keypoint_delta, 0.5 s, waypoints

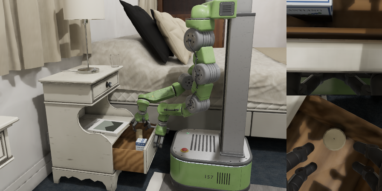R -35 710 1732, -11 91 41, 96 0 28, 61, tips 18 -39 147, 18 38 147, -18 38 147, -18 -38 147. L 83 766 1559, -16 99 5, 24 -1 97, 8, tips 19 12 145, 18 -13 145, -18 -5 141, -18 5 141. Camera 968, 0 26 96, 100 2 0

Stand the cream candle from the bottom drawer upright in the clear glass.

R501528503495499500503500502t500499500i500501500m500501500r500499500 L504499499500500491504500507t499476486i502538473m500527482r500473482
